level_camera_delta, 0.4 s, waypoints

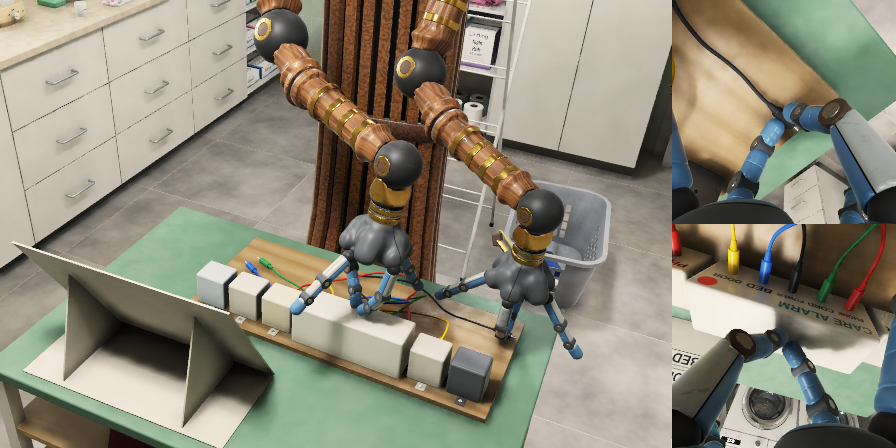R 85 875 1077, -17 98 -11, 57 1 -82, 0, tips 0 -8 179, 142 0 161, 0 11 179, -146 0 157. L 383 971 1130, -4 100 3, 50 0 87, 6, tips 0 12 178, 146 0 158, 0 -13 178, -141 0 162. Camera 1854, 3 55 84, 100 -5 0

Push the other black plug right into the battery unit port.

R498514500499500500499t500509496i497500502m500488494r507500506 L521502490499493500494t500496498i492500507m500506497r505500504
